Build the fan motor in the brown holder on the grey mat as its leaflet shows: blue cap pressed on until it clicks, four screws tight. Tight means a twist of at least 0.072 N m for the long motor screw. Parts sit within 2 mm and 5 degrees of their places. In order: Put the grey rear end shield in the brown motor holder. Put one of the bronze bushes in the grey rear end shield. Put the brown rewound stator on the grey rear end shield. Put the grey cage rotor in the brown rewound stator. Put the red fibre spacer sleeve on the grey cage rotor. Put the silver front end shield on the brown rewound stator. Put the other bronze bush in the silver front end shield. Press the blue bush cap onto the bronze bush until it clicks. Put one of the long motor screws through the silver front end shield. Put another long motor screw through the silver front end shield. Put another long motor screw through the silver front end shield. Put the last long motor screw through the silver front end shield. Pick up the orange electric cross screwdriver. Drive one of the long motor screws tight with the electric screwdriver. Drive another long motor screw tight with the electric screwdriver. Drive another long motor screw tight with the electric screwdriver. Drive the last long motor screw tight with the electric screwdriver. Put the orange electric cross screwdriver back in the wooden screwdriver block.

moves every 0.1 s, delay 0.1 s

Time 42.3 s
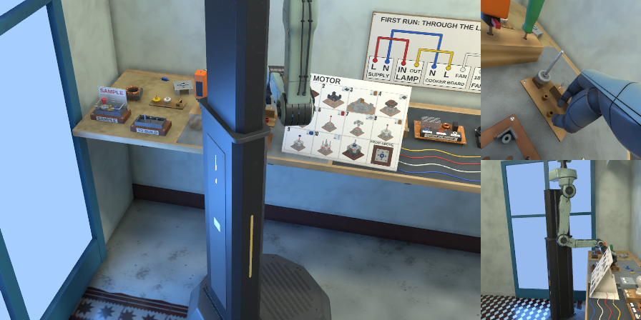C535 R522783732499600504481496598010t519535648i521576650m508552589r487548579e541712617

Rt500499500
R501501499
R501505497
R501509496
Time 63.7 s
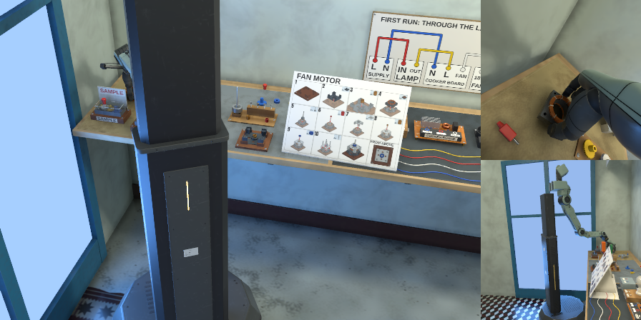C535 R388789784500600500507500600043t519514649i519599650m508552580r487549571e425714677

hold
Rm500501497r500501498
hold
Rm500502499r500502499
hold
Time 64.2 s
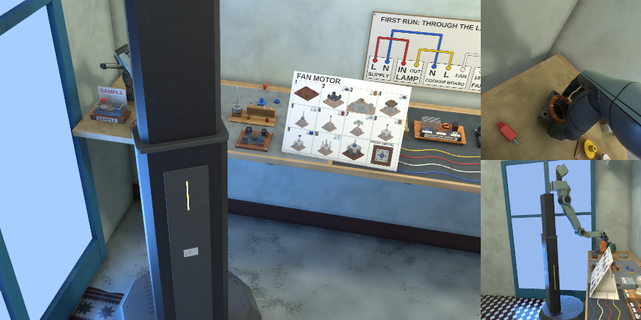C535 R388789784500600500507500600044t519514649i519599650m508554576r487551568e425714677

hold
R501491500
R503481499
R505469497
R509459494500501500500
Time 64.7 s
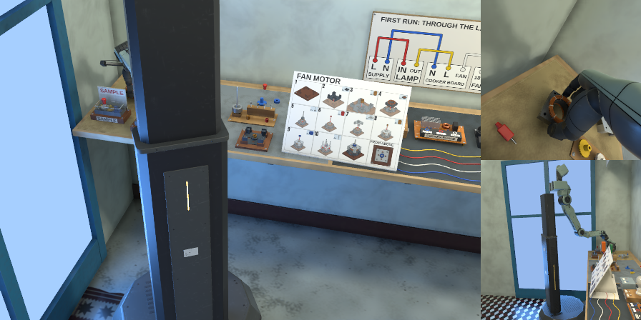C535 R389784784500600500507500600044t519514649i519599650m508554576r487552568e425715676

R516453490
R522453486500501500500
R526456482
R529458481499501500500
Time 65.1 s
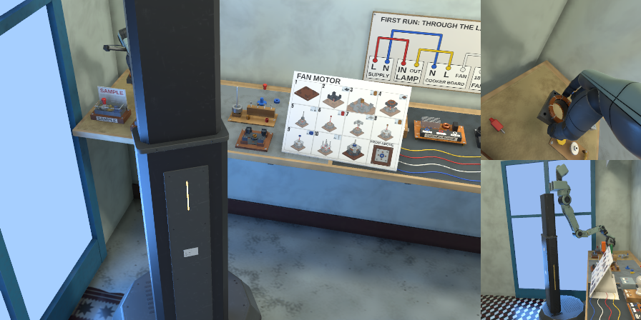C535 R397765779500600501508499600044t519514649i519599650m508554576r487552568e429718669

R532461479
R534464478499501499500
R536466476499502499500
R537468476
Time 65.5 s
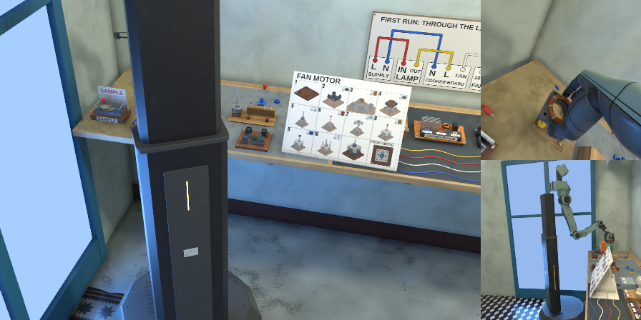C535 R411749769500600501510499599044t519514649i519599650m508554576r487552568e435721662

R538471475499501500500
R539472474499501500500
R540474474499502500500
R541476473499502499500
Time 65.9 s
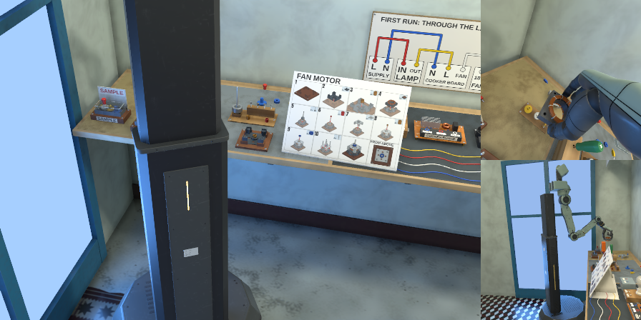C535 R428737758499600501512499599044t519514649i519599650m508554576r487552568e440723655

R541478472499502499500
R542480472
R543483472499501500500
R543485472499502499500
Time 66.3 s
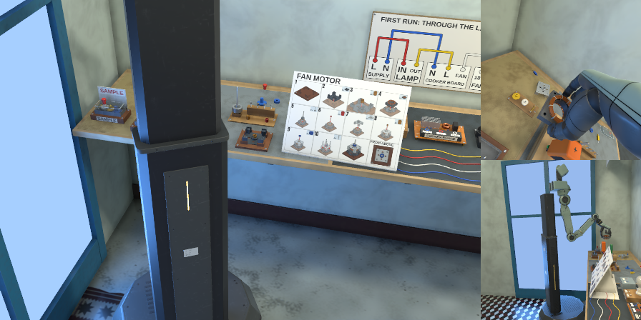C535 R446729746499600501514500599044t519514649i519599650m508554576r487552568e444725648

R544487471499502499500
R544489471500502499500
R545493471
R545496470499502500500
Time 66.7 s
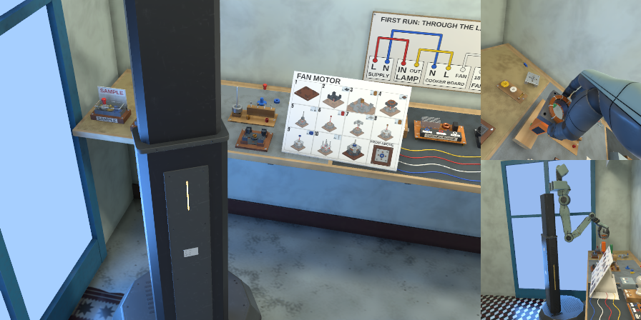C535 R465724733500600501517499599044t519514649i519599650m508554576r487552568e446725642

R544499471
R543503472499502499500
R542508472
R542513472499502499500
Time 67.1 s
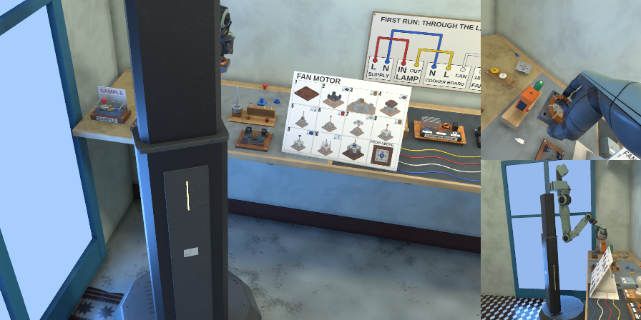C535 R484725721499600501519499598044t519514649i519599650m508554576r487552568e446725638

R541519472
R539523474500502499500
R535530477
R531536479499501499500t501533494r500500499
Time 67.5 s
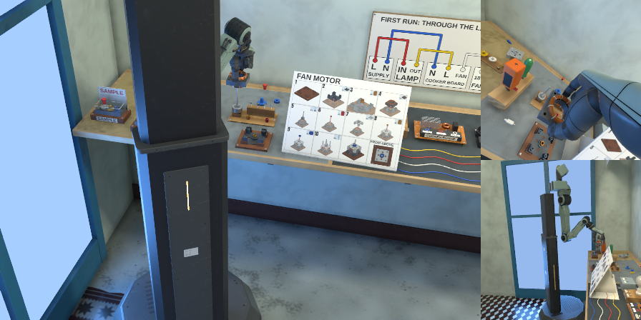C535 R502735709499600501522499598044t519514649i519599650m508554576r487552568e444726635

R526541482499501499500
R521544486
R516547489499501499500
R512548492
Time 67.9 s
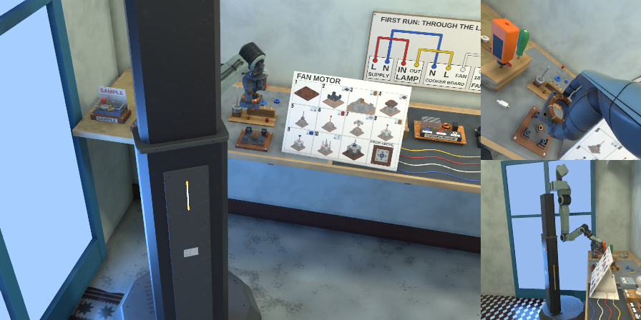C535 R512754702499600500522500597044t518514649i519599650m508554576r487552567e440725632

R508544495500501499500
R504539497
R501529498
R500519499
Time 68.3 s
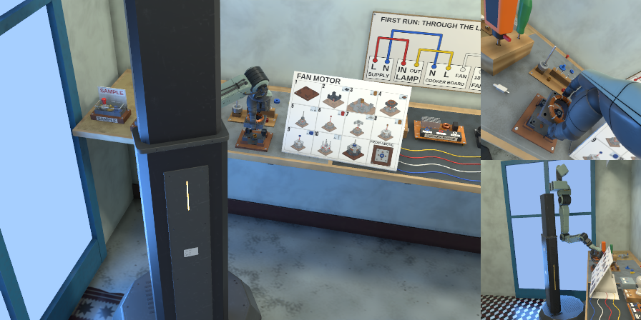C535 R515773699499600500523500597044t518514649i519599650m508554576r487552567e437725631

R500509500
hold
hold
hold
R500501500
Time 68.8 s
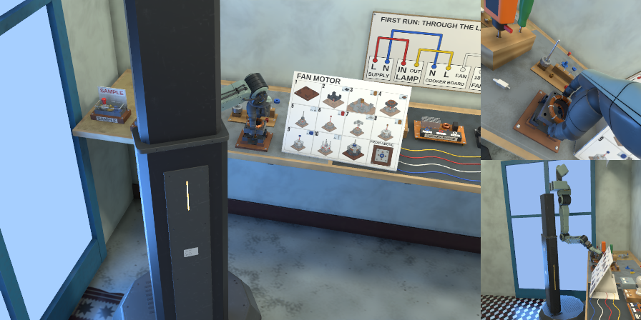C535 R516777699500600500523500597044t518514649i519599650m508554576r487552567e436725631

R499505501
R499505501
R499503500
R500503499
